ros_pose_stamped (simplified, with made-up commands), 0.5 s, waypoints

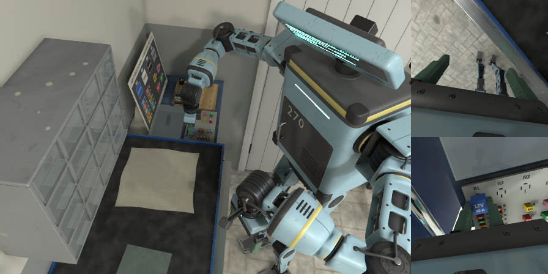R 331 -391 60, 0 0 -100, -50 -86 0, 27. L 415 208 251, 0 0 -100, 0 -100 0, 110. Base. Camera 727 544 1098, -31 -61 -73, -91 41 5
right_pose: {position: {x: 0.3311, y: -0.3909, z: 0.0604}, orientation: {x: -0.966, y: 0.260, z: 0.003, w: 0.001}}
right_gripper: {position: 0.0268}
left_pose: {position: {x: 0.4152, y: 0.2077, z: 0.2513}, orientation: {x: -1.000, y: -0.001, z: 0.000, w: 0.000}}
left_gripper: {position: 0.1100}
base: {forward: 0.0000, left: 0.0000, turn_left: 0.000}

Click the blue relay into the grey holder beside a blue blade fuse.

right_pose: {position: {x: 0.3312, y: -0.3886, z: 0.0553}, orientation: {x: -0.966, y: 0.260, z: 0.003, w: 0.002}}
right_gripper: {position: 0.0000}
left_pose: {position: {x: 0.4150, y: 0.2075, z: 0.2513}, orientation: {x: -1.000, y: -0.001, z: 0.000, w: 0.000}}
base: {forward: -0.0001, left: 0.0000, turn_left: 0.000}
